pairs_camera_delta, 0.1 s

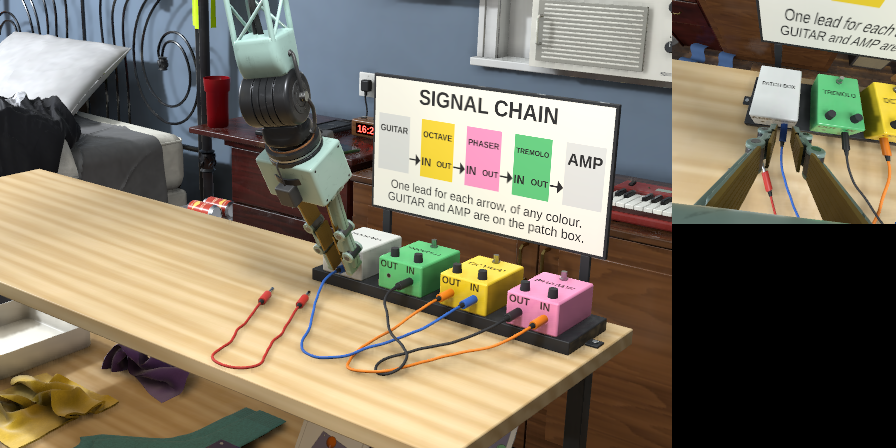R 10 56 1763, 30 73 62, 77 19 -60, 28. Camera 640, 1 -96 -29

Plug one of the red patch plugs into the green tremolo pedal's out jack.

position x=-4 y=-12 z=-8 rotation rx=-0.1 ry=+0.0 rz=+0.0
